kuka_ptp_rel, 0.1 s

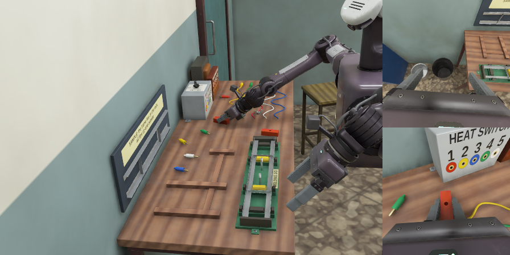R joints 95 83 -125 95 -9 -26 -72, 586 -525 20, 76 -26 -59, -33 -94 0, 26. L joints 100 140 -44 144 -83 30 -77, 266 436 303, 68 5 -73, -1 -100 -8, 110. Torso joints 693. Base. Camera 274 1242 854, 23 -87 -44, -97 -21 -9

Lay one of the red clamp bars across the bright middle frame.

R: PTP_REL {A1 -0.12, A2 0.04, A3 -0.08, A4 0.03, A5 0.45, A6 -0.07, A7 -0.12}
R: GRIP(0.0)
